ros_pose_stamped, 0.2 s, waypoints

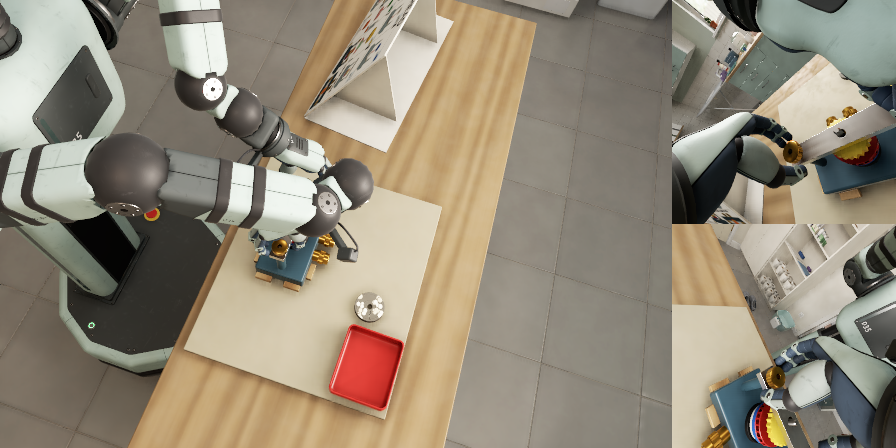R 473 -57 130, -1 0 -100, -93 -38 1, 36, tips 13 15 105, 20 64 105, 5 64 106, -8 34 55. L 470 69 128, 0 -2 -100, -94 -33 1, 36, tips 12 -15 104, 20 -64 105, 5 -64 105, -9 -34 55. Base. Camera 624 -369 936, -9 42 -90, 95 31 5
right_pose: {position: {x: 0.4727, y: -0.0573, z: 0.1300}, orientation: {x: 0.830, y: -0.557, z: -0.004, w: 0.003}}
right_gripper: {position: 0.0364}
right_thumb: {thumb_x: 0.0127, thumb_y: 0.0149, thumb_z: 0.1047}
right_index: {index_x: 0.0202, index_y: 0.0636, index_z: 0.1055}
right_middle: {middle_x: 0.0047, middle_y: 0.0643, middle_z: 0.1058}
right_ring: {ring_x: -0.0085, ring_y: 0.0340, ring_z: 0.0553}
left_pose: {position: {x: 0.4696, y: 0.0686, z: 0.1281}, orientation: {x: 0.816, y: -0.577, z: 0.003, w: 0.007}}
left_gripper: {position: 0.0363}
left_thumb: {thumb_x: 0.0125, thumb_y: -0.0150, thumb_z: 0.1045}
left_index: {index_x: 0.0202, index_y: -0.0636, index_z: 0.1053}
left_middle: {middle_x: 0.0053, middle_y: -0.0641, middle_z: 0.1053}
left_ring: {ring_x: -0.0087, ring_y: -0.0339, ring_z: 0.0551}
base: {forward: 0.0000, left: 0.0000, turn_left: 0.000}

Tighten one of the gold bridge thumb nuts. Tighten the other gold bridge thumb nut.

right_pose: {position: {x: 0.4733, y: -0.0580, z: 0.1300}, orientation: {x: 0.829, y: -0.560, z: -0.004, w: 0.003}}
right_gripper: {position: 0.0374}
right_thumb: {thumb_x: 0.0119, thumb_y: 0.0147, thumb_z: 0.1047}
right_index: {index_x: 0.0202, index_y: 0.0637, index_z: 0.1055}
right_middle: {middle_x: 0.0047, middle_y: 0.0636, middle_z: 0.1058}
right_ring: {ring_x: -0.0085, ring_y: 0.0336, ring_z: 0.0546}
left_pose: {position: {x: 0.4696, y: 0.0676, z: 0.1274}, orientation: {x: 0.816, y: -0.578, z: 0.003, w: 0.007}}
left_thumb: {thumb_x: 0.0125, thumb_y: -0.0151, thumb_z: 0.1045}
left_index: {index_x: 0.0201, index_y: -0.0640, index_z: 0.1053}
left_middle: {middle_x: 0.0051, middle_y: -0.0650, middle_z: 0.1046}
left_ring: {ring_x: -0.0087, ring_y: -0.0340, ring_z: 0.0546}
base: {forward: 0.0002, left: 0.0001, turn_left: 0.000}
